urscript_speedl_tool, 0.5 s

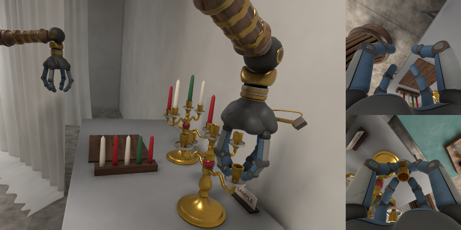R 192 241 492, -2 100 0, -91 -2 -42, 39, tips 0 -29 179, 29 0 179, 0 30 179, -29 0 178. L -630 209 1193, 0 100 0, -5 0 100, 59, tips 0 40 179, 39 0 179, 0 -39 179, -39 0 179. Camera 468, 3 24 97, 99 -11 0

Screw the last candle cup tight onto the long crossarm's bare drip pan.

speedl(in_tool([0.000, 0.001, 0.002, 0.01, 0.01, 0.18]), a=5) # right
rq_move(225) # right
set_thumb([0.000, 0.017, 0.000]) # right
set_index([-0.017, 0.000, 0.000]) # right
set_middle([0.000, -0.020, 0.001]) # right
set_ring([0.017, 0.000, 0.002]) # right
speedl(in_tool([0.000, 0.000, 0.000, 0.00, 0.00, 0.00]), a=5) # left
rq_move(178) # left
set_thumb([0.000, 0.000, 0.000]) # left
set_index([0.000, 0.000, 0.000]) # left
set_middle([0.000, 0.000, 0.000]) # left
set_ring([0.000, 0.000, 0.000]) # left
